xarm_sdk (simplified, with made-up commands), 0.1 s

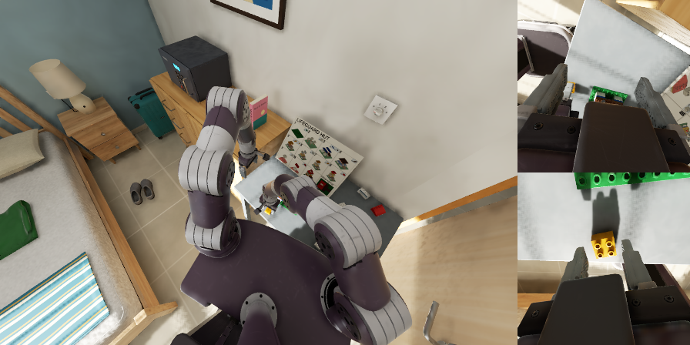R 326 126 41, -1 -1 -100, -12 -99 1, 48. L 421 285 203, 1 0 -100, 100 -9 1, 94. Base. Camera 5 32 933, 48 23 -85, 43 -90 0
right.set_servo_cartesian([326.2, 125.9, 41.4, 179.4, 0.4, -6.8])
right.set_gripper_position(430)
left.set_servo_cartesian([421.5, 285.4, 203.4, 179.4, -0.3, 85.0])
left.set_gripper_position(850)
base.move(0.0, 0.0, 0.0)

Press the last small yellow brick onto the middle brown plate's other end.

right.set_servo_cartesian([326.4, 125.3, 22.4, 179.4, 0.4, -6.5])
right.set_gripper_position(425)
left.set_servo_cartesian([421.4, 285.6, 203.3, 179.5, -0.3, 85.0])
base.move(-0.1, 0.0, 0.0)
